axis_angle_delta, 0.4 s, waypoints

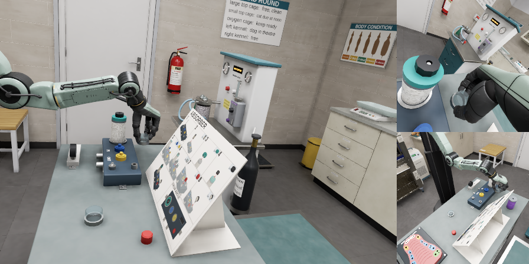R 571 449 95, 1 1 -100, 23 97 1, 37, tips 20 27 148, 31 83 150, 8 83 150, -13 50 70. Base. Camera 1038 -528 524, -23 92 -33, 95 29 15

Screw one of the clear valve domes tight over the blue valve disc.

position: -4.9 -6.4 3.1; rotation: -0.06 0.11 0.99 5.7; gripper: 2.2; thumb: 0.2 2.2 -0.6; index: -0.1 -1.1 -0.3; middle: -0.1 -1.2 -0.4; ring: 0.0 0.1 -0.2
base: 0.0 0.0 0.0
